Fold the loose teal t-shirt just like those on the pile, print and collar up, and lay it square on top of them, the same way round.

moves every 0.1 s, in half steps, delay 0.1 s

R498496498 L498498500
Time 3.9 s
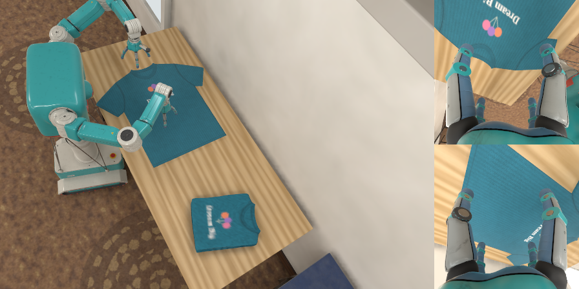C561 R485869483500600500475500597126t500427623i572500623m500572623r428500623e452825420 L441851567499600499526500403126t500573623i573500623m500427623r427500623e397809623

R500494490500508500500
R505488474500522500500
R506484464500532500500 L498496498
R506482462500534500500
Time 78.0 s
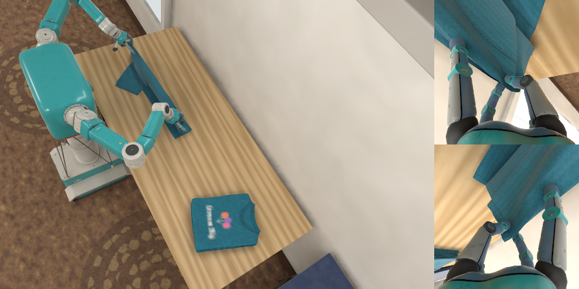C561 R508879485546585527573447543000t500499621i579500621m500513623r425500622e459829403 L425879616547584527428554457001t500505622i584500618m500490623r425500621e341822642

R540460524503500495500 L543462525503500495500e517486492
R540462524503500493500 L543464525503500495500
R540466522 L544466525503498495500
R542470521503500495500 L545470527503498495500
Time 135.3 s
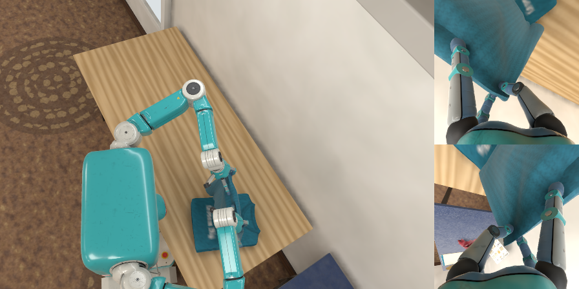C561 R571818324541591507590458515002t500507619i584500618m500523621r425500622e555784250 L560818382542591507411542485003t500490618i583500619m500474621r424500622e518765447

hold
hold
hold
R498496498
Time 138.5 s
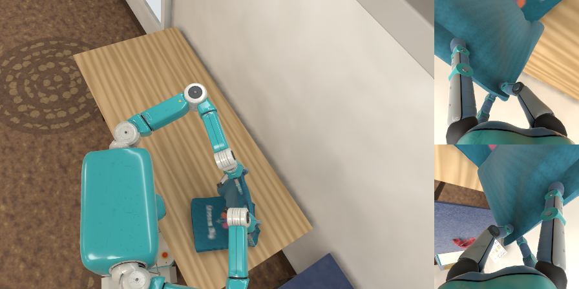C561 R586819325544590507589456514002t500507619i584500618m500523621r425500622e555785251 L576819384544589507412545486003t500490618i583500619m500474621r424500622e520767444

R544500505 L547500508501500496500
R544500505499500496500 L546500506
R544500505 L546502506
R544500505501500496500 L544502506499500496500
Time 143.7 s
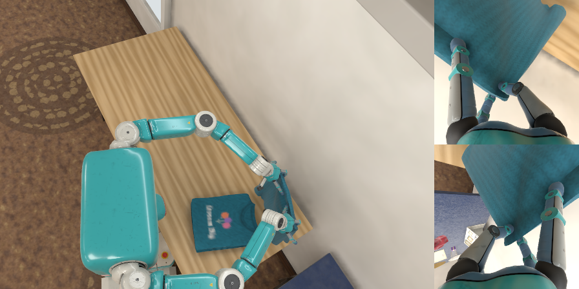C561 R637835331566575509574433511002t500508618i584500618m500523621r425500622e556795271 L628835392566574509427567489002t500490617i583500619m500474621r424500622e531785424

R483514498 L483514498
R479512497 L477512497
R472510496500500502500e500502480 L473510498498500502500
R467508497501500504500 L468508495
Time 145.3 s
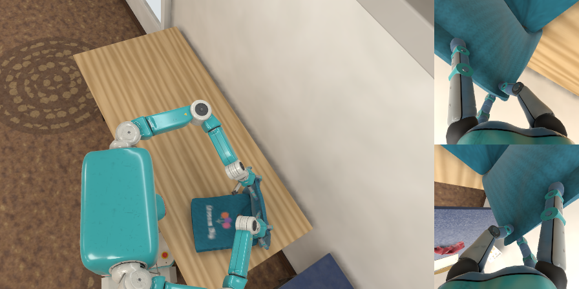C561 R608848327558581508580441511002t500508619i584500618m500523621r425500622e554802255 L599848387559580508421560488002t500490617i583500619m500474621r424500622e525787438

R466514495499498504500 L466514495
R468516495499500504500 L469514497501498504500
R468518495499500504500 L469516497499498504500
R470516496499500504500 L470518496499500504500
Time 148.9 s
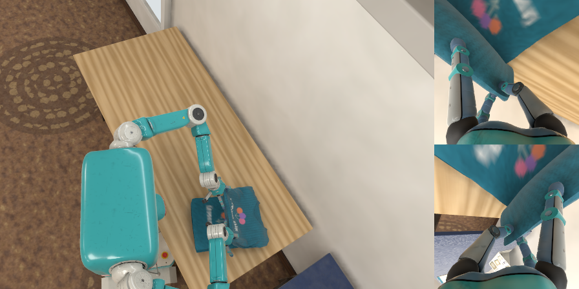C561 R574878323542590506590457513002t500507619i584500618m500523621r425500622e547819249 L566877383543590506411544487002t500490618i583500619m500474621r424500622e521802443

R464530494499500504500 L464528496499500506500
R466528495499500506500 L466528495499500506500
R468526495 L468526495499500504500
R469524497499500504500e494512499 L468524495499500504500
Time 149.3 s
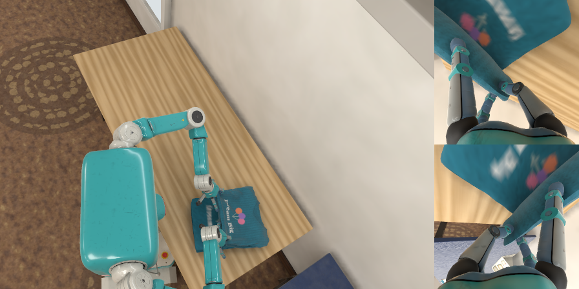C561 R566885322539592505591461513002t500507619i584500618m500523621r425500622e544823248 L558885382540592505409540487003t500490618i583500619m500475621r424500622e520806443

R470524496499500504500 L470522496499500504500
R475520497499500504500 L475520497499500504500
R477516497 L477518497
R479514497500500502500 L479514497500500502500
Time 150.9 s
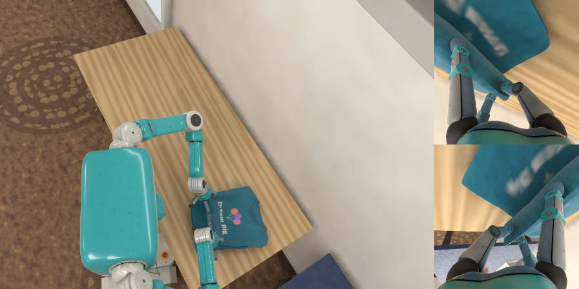C561 R559892321535593505593464513002t500507619i584500618m500523621r425500622e541828248 L551892381536593505408536487003t500490618i583500619m500475621r424500622e518812442

R485510497500500502500 L485510499498500502500
R481514498499500504500 L481514496
R479516497499500504500 L481516496501500504500
R474518495499500504500 L479518497499500506500
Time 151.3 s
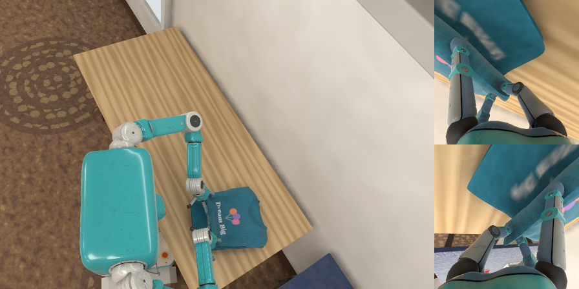C561 R556895321533594504593466513002t500507619i584500618m500523621r425500622e540830248 L548895380535594504407535487003t500491618i583500619m500475621r424500622e517814442

R474520495499500506500 L475520497499500506500
R472522496499500506500 L472522496499502506500
R470522496499500506500 L472522496499502506500t500480479
R470522496500500508500 L474522495497500507500
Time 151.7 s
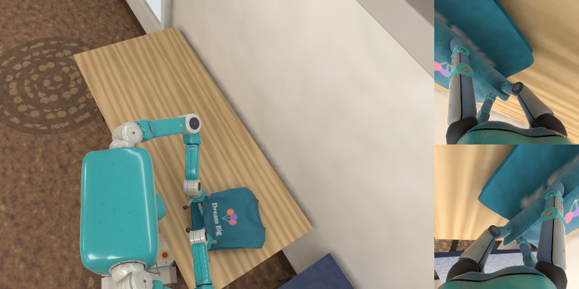C561 R550900320529596504595470513002t500507619i584500618m500523621r425500622e538833247 L542900380530595504406530487003t500491618i583500619m500475621r424500622e516817441

R472520496500502508500e494510501 L474520495497500507500
R475518497500502508500 L477518497500500508500
R477516497497500507500 L477516497500500508500
R479514497497500507500m500463473 L479514497499500506500
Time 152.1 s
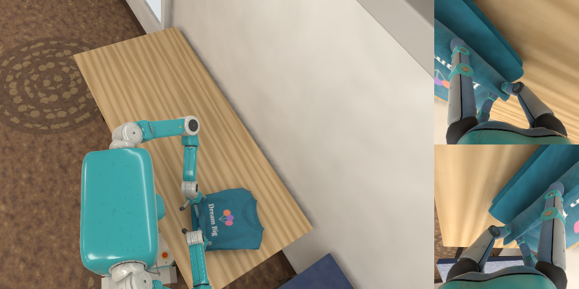C561 R544905319524597503596476512002t500507619i584500618m500522621r425500622e536835247 L537905379525597503404525487003t500491618i583500619m500475621r424500622e515821441

R481510498499500506500 L483512498499502506500
R487506499 L489506498m500537475
R491504498
hold
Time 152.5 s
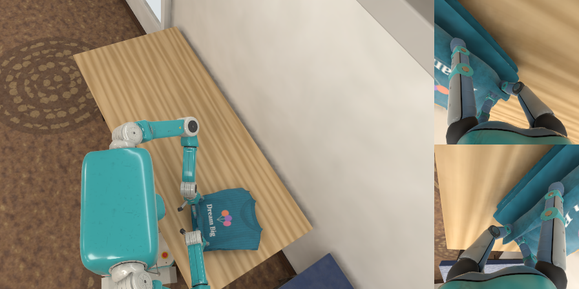C561 R542906319521598503597478512002t500507619i584500618m500523621r425500622e535837248 L535907378522598502403522488003t500491618i583500619m500475621r424500622e515822440

hold
R493498497 L494496499
R493494497m500463474 L494492501m500537476
Rt500512487i504500497m500469482r494500497 L496494501t500490489i504500497m500531484r495500498
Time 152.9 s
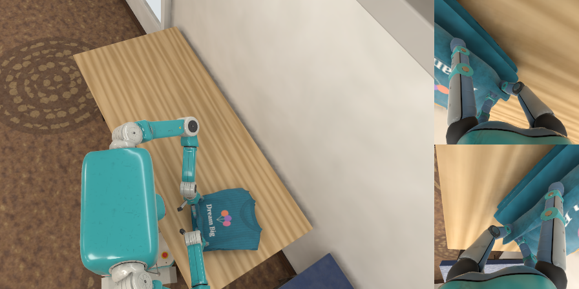C561 R542906319521598503597479512002t500507619i584500618m500523621r425500622e535837247 L534907378522598502403522488003t500491618i583500619m500475621r424500622e515822440

Rt500491499i507500495m500485495r488500494 Lt500512501i507500495m500517496r486500492
Rt500474504i512500491m500498502r483500489 Lt500525504i512500491m500504502r484500490
Rt500474503m500502503r486500491 Lt500527504m500500503r486500491
Rt500478502r489500492 Lt500523502r490500493
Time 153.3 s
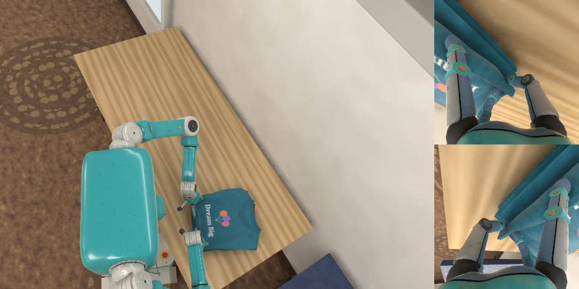C561 R541906318520598502597479512015t500489622i591500613m500518621r412500615e535837247 L534907378521598502403521488015t500509622i590500614m500481621r411500614e515822441

R500496500t500491500i503500497m500504502 Lt500511501m500497502
Rt500499500i503500497 Lt500502500i503500497
Rt500498500i503500497m500507500 Lt500502500i502500498m500493500
R498498498499500504500t500489500m500514500 L498496498499500504500t500510500m500483500
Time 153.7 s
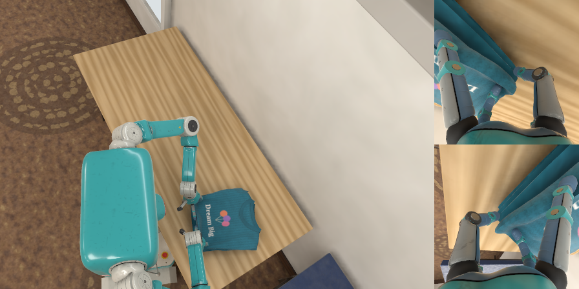C561 R541906318520598502597480512033t500476623i593500611m500522624r404500609e535837247 L534907378521598502403521488033t500524623i595500610m500478624r404500609e515822441

R494496499500500508500t500485500m500517499 L494496499500500508500t500515500i503500498m500476499
R492496500500500508500t500488500m500513500 L494496499500500508500m500477498
R492496500498500509500 L494498499500500508500t500507500i501500499
R494498499498500509500m500503500 L492498500498500509500m500499500
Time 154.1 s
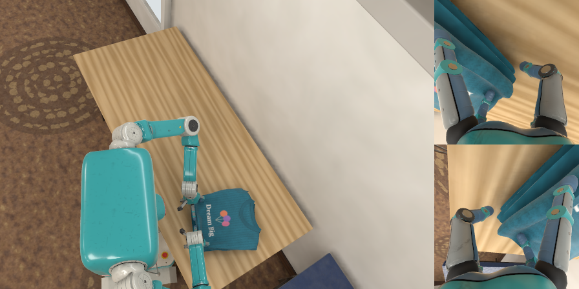C561 R540906318515599502598485512062t500462623i594500611m500538623r404500609e536836247 L533906378516599502402516488069t500538623i596500609m500456623r404500609e515821441

R494498499500500508500 L491496498498500509500m500506501
R491496498500500508500 L491496498500500508500
R491496498498500511500 L491498498500500510500
R491496498498500511500 L492498500498500511500m500503500
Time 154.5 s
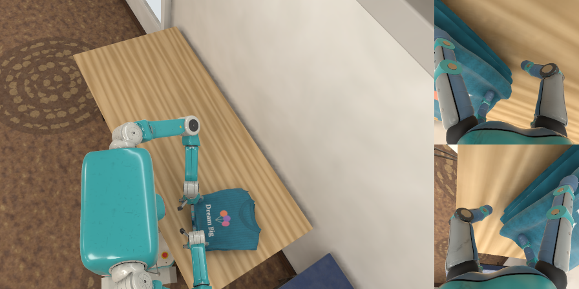C561 R538906318508600501599492513065t500461623i594500611m500540623r404500609e536836247 L531906378509600501401509487068t500540623i596500609m500458623r404500609e516820440

R492498500500500508500 L494496499498500509500
R491498498500500508500 L492496500500500508500m500502500
R491496498498500509500 L491496498500500508500m500502500
R489490498 L489490498m500502500
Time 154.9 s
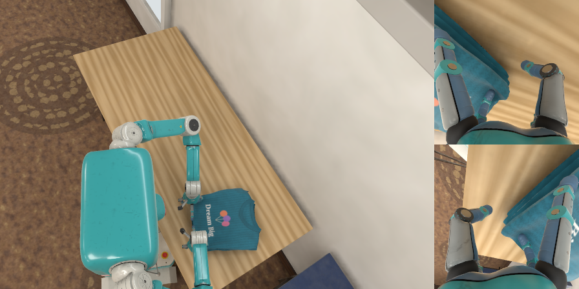C561 R537905318501600500599499513066t500461623i594500611m500540623r404500609e536836247 L530906378502600500401502487067t500540623i596500609m500459623r404500609e516820440

R487482499 L485482499
R487472499 L485472499m500502500
R489464498e509484496 L489464498m500501500
R492456500e513480495 L494456499m500499500
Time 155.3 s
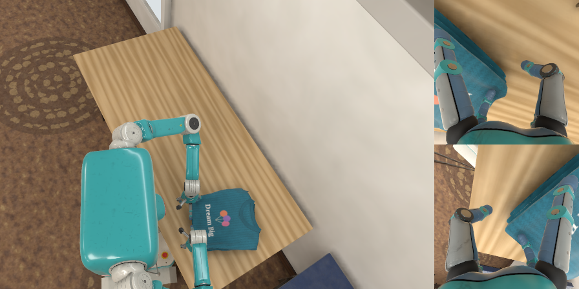C561 R534901317500600500599500513066t500461623i594500611m500540623r404500609e536835247 L527902377501600500401501487065t500540623i596500609m500461623r404500609e516818441

R496450499e513480495 L496452501m500499500
R498446498e513480495 L497448503
R500444498500498500500t500498500m500502500e516476497 L498444500500502500500t500502500m500498500
R501450496500490500500 L499448504500510500500
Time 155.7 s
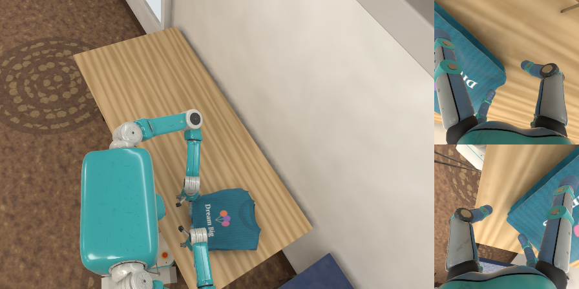C561 R534890317500600500599500513066t500460623i594500611m500540623r404500609e539830246 L527891377501600499401501487066t500540623i596500609m500460623r404500609e517812444

R503452493500482500500t500496500m500504500 L500452508500518500500t500504500m500496500
R505454493500478500500 L501454512502522500500
R504454491500476500500t500496500m500504500 L500454510502524500500t500503500m500496500
R504454491500476500500t500497500m500503500 L500454510500522500500t500503500m500496500
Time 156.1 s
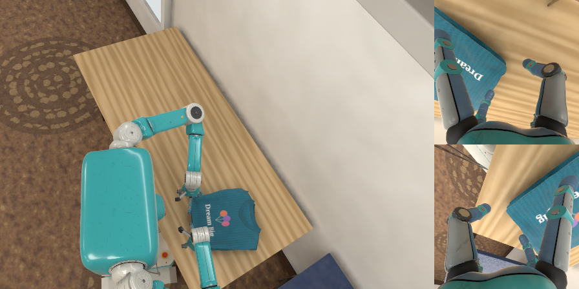C561 R535880316500600500596500526073t500457623i594500611m500543623r404500609e543824245 L527881379501600500400501501073t500544623i596500609m500457623r404500609e518804446

R504454491500478500500t500496500m500504500 L500454510500522500500t500504500m500496500
R504454491500478500500 L500454510500522500500m500496500
R504454491500476500500t500496500m500504500 L500454510500522500500t500504500m500496500
R504454491500476500500m500504500 L498454511502522500500t500503500m500496500
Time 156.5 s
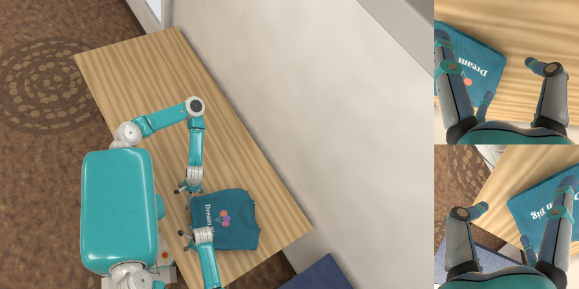C561 R536870314500600500590500543081t500453623i594500611m500547623r404500609e546817243 L527871381501600499402501518081t500547623i596500609m500453623r404500609e518795449

R504454491498478500500t500496500m500504500 L500454510502522500500t500504500m500496500
R504452491500478500500t500497500m500504500 L500452510500522500500t500503500
R504454491500478500500t500496500m500504500 L501454512500522500500t500504500m500496500
R504454491500478500500t500496500m500504500 L500454510502522500500t500503500m500496500
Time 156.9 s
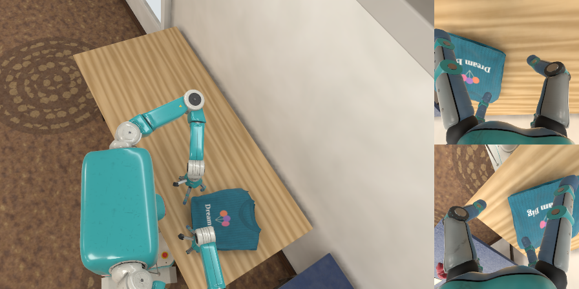C561 R537860312500600500581500558089t500449623i594500610m500552623r404500609e548810241 L528861384501600499406501534090t500552623i596500609m500449623r404500609e517787452

R504454491500476500500i503500497 L500454510502522500500t500503500
R504454491500476500500t500497500m500504500 L500454510500522500500t500503500m500496500
R504456491500478500500 L500456510500520500500
R501474496m500502500 L497474507500512500500t500502500m500498500
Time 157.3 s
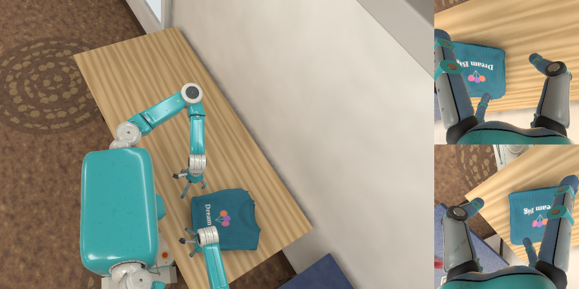C561 R539851310500600500570500572098t500444623i594500610m500556623r404500609e549803239 L528851386501600499413501550098t500555623i596500609m500444623r404500609e515780454

R500490498500496500500t500499500 L498490502
hold
hold
Lt500499500
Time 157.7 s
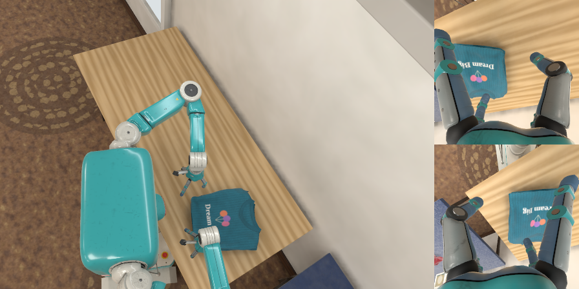C561 R539849309500600500567500574100t500443623i594500610m500557623r404500609e549801238 L528849386501600499415501553100t500557623i596500609m500443623r404500609e514778455

Lt500487504i492500506m500505502r509500507
Lt500467506i466500520m500516506r532500519
Lt500448501i442500522m500528507r551500521
Lt500438487i434500515m500530505r566500513
Lt500450480i453500506m500526502r548500506
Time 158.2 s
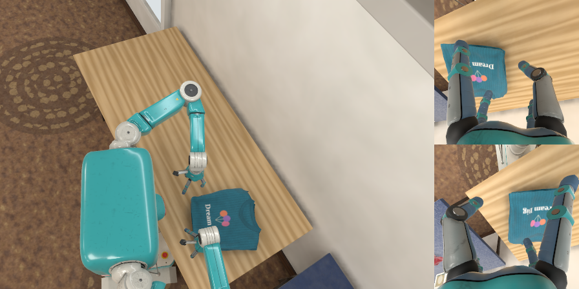C561 R539849309500600500567500574100t500443623i594500610m500557623r404500609e549801238 L528849386501600499415501553058t500526630i570500626m500455629r430500626e514778455

Lt500469482m500516500r530500500
Lt500488492i490500499m500505500r509500499
Lt500497498i490500496m500508497r508500496
Lt500505503i489500487m500510487r506500488
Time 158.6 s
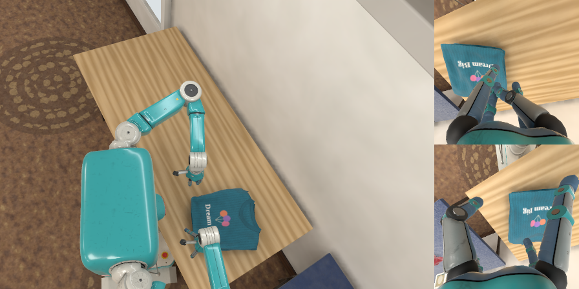C561 R539849309500600500567500574100t500443623i594500610m500557623r404500609e549801238 L528849386501600499415501553000t500480613i524500632m500475632r478500632e514778455

Lt500512507i492500471m500509471r507500472
Lt500517509i502500465m500502463r498500465
Lt500520511i508500473m500503470r493500473
Lt500515507i507500488
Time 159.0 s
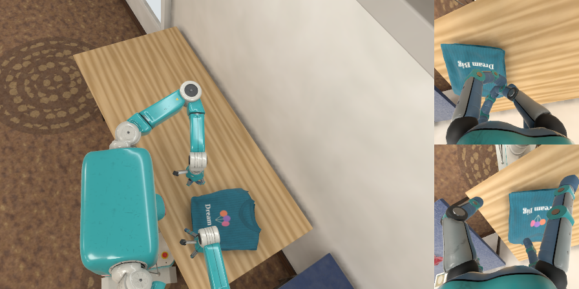C561 R539849309500600500567500574100t500443623i594500610m500557623r404500609e549801238 L528849386501600499415501553000t500485616i511500606m500476614r488500606e514778455

Lm500498496
Lt500501500i503500498m500500496r498500498
Rt500501500
Rt500512504i494500505m500495502r509500507
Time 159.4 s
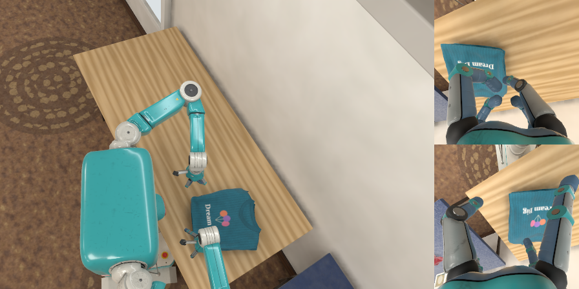C561 R539849309500600500567500574100t500443623i594500610m500557623r404500609e549801238 L528849386501600499415501553006t500500623i519500592m500480593r481500591e514778455

Rt500533506i472500517m500484506r531500518 Lm500500499
Rt500552501i446500521m500472507r555500522
Rt500563487i437500515m500470505r561500514
Rt500551480i455500507m500474502r544500505
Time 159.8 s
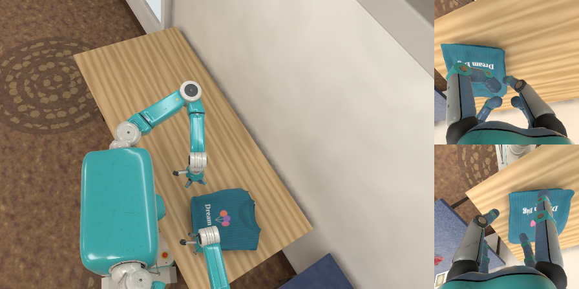C561 R539849309500600500567500574043t500484629i560500629m500540630r442500630e549801238 L528849386501600499415501553006t500500623i520500591m500481591r481500591e514778455

Rt500531482r528500499
Rt500510493i492500499m500495500r510500499
Rt500501499i490500496m500492496r506500497
Rt500496502i489500487m500490487r509500488
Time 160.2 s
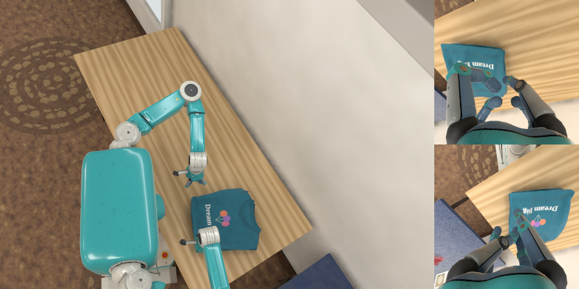C561 R539849309500600500567500574000t500519614i524500632m500525632r477500631e549801238 L528849386501600499415501553006t500500623i520500591m500481591r481500591e514778455

Rt500486508i493500472m500491472r505500471
Rt500482509i503500465m500498463r501500465
Rt500483510i508500473m500496470r494500472
Rt500492504i507500485m500498482r494500486
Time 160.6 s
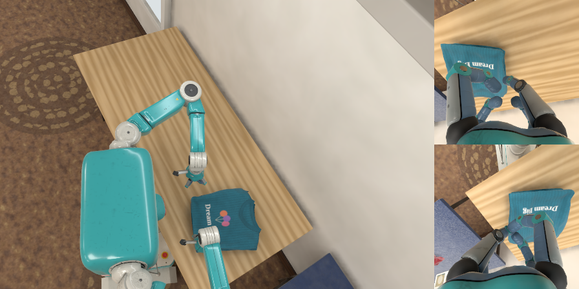C561 R539849309500600500567500574000t500507620i514500600m500518603r487500600e549801238 L528849386501600499415501553006t500500623i520500591m500481591r481500591e514778455

Rt500496501m500502494
Rm500501497r497500498
Ri501500499m500501497
L498498498e503472493
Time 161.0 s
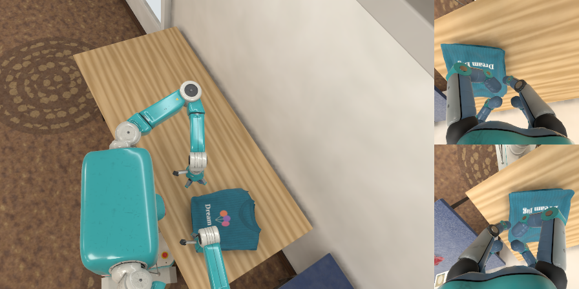C561 R539849309500600500567500574005t500501623i519500591m500519592r481500591e549801238 L528849386501600499415501553006t500500623i520500591m500481591r481500591e514778455

Le505448485
L498496498502502502500e506438480
Le506442474
L498498500500500500500e502442473
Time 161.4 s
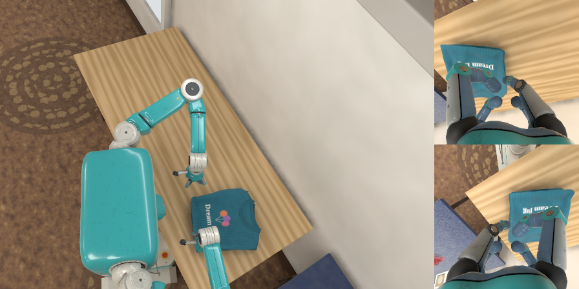C561 R539849309500600500567500574006t500500623i519500591m500520591r480500591e549801238 L528849386500600500415500553006t500500623i520500591m500481591r481500591e515769452

L496498501e501444469
L496498501e501446467
R504498499 L509502496497498497500e503466475
R512498497502496498500 L528508490490494492500e504496489
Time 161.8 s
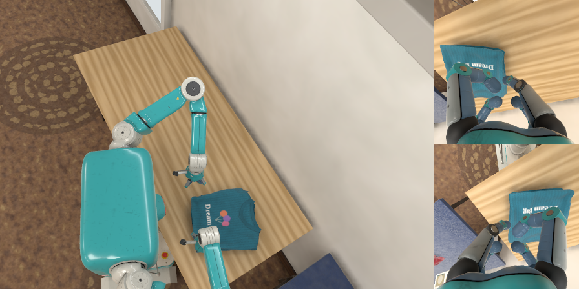C561 R539849309500600500567500574006t500500623i519500591m500520591r480500591e549800238 L528849386501600499415501553006t500500623i520500591m500481591r481500591e515756446

R518498496505494497500 L542512487487490489500
R520498496507494496500 L548514485487490487500
R521498495507494496500 L550514485487492487500
R526498496507494496500 L552512486486492485500
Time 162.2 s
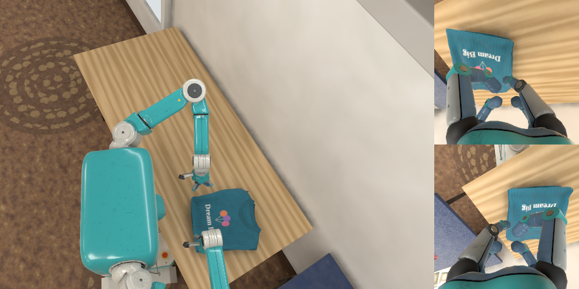C561 R543849309502600504564496577006t500500623i519500591m500520591r480500591e548800235 L538852383510599491412514546006t500500623i520500591m500481591r481500591e516757445

R526498496507494496500 L553510490486492485500
R527498494507492496500 L556510492486494483500
R529498493509492496500 L558508493486496483500
R531498493509492496500 L559508497486496483500
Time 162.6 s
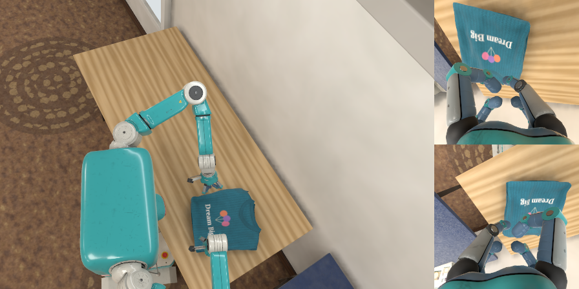C561 R550849308504599510559490580006t500500623i519500591m500520591r480500591e546800231 L551855381523596482413528540006t500500623i520500591m500481591r481500591e517763446

R536498494509490496500 L560506501487498480500e501522506
R536498494509490496500 L560504503487498480500
R535498492511490493500 L558502503487500480500
R536498494511490493500 L557500506489502480500
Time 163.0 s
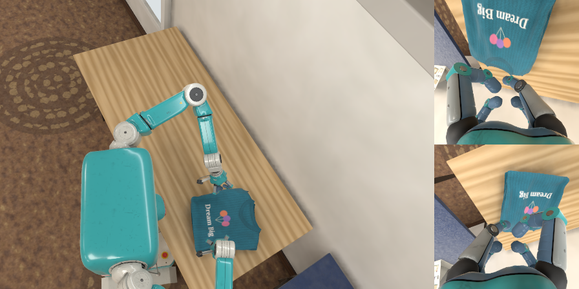C561 R558849306506598518553482583006t500500623i520500591m500520591r480500591e544800227 L565857381536589473417544535006t500500623i520500591m500481591r481500591e518768448

R538498494511490495500 L554498511490504482500
R539498491511490495500 L554496513490506482500
R541498491511490493500 L550496513492508481500
R541500491511490493500 L544494515494510481500
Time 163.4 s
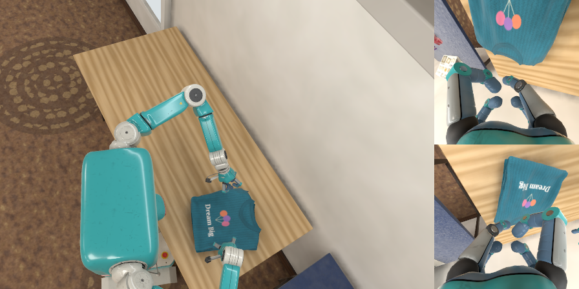C561 R567849305508596526545473585006t500500623i519500591m500520591r480500591e541800223 L578857384547581465426558534006t500500623i520500591m500481591r481500591e517774450

R539500493511490495500 L540492516494512483500
R539498493511490495500 L537492518495514485500
R539498493511490493500 L531492520495516487500
R539498491513490493500e494500493 L527494521497516488500
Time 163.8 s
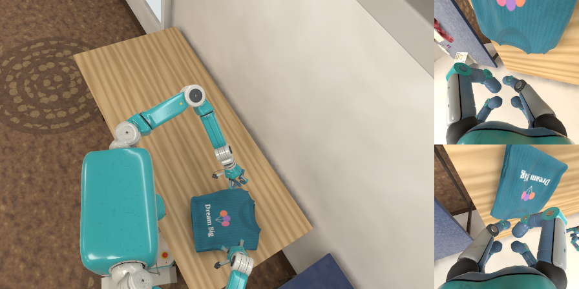C561 R576850304509593535537464586006t500500623i520500591m500520591r480500591e540801221 L587856388553573457437568539006t500500623i520500591m500481591r481500591e516775451

R539498491511490495500 L521492522498518490500
R539498491511490495500 L517492523500518490500e519454457
R537500492511490493500 L514490526500518492500e514464462
R536498494511490493500 L508494527501520496500e511476469
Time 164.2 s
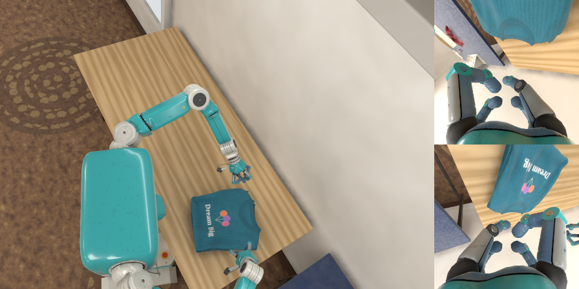C561 R585850302509589544529455585006t500500623i520500591m500520591r480500591e539802220 L592854392552568449449573546006t500500623i520500591m500481591r481500591e520766444

R534498495509490496500 L505490530503520497500e508486480
R534498495509492496500 L500492529504520499500e502492491
R532498495509492496500 L499492531506518501500e501496496
R529498493509492494500 L495492532506518501500
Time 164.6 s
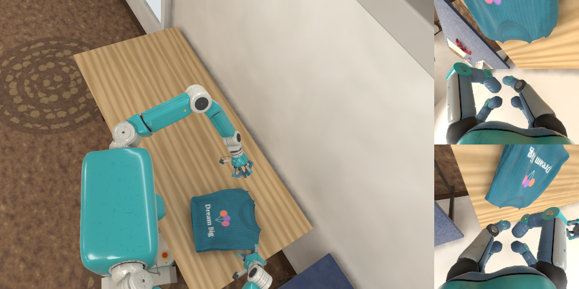C561 R593850301509585551521448583006t500500623i520500591m500520591r480500591e539804221 L593852399545569443458572555006t500500623i520500591m500481591r481500591e521763440

R527500494507492494500 L491492533507518503500
R525498494507494496500 L491492533507518505500
R523498495507494496500 L491492533507518505500e497500505
R523498495507494496500 L489492533507516505500e491504516
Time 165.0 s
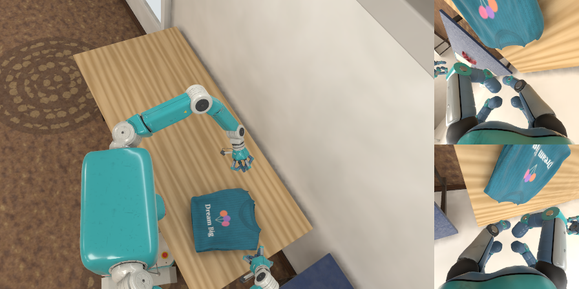C561 R600850300508582557515443581006t500500623i520500591m500520591r480500591e540806223 L592851406535573442465568564006t500500623i520500591m500481591r481500591e522761438

R520498498505494497500 L485490536508514507500e493502514
R518498498505496497500 L485490534510514506500e495498507
R512496497504496499500 L489492525507510505500e497498505
R503498497502498500500 Le498502502
